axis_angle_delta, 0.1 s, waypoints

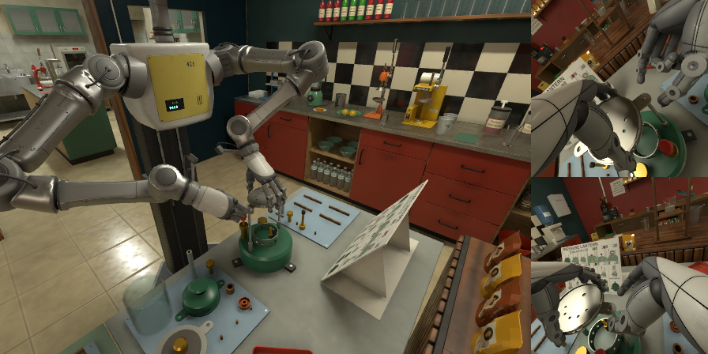R 522 -97 261, 0 77 -64, 100 0 1, 26, tips 14 22 134, 16 80 136, 7 47 80, -11 44 72. L 508 -11 242, -5 3 -100, -100 7 5, 104, tips 10 1 135, 32 -116 129, 7 -122 128, -23 -118 125. Base. Camera 980 -506 700, -59 65 -48, 74 67 0

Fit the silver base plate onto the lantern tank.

right position: 0.0 0.5 -0.4; gripper: 2.6; thumb: 0.0 0.0 0.0; index: -0.1 0.0 0.0; middle: 0.1 0.0 0.0; ring: -0.1 0.0 0.0
left position: 0.0 0.0 -0.4; rotation: -0.09 -0.19 -0.98 0.5; gripper: 9.0; thumb: 0.2 -1.2 0.1; index: 0.0 0.4 0.1; middle: 0.0 0.1 0.0; ring: 0.1 0.6 0.2
base: 0.0 0.0 0.0
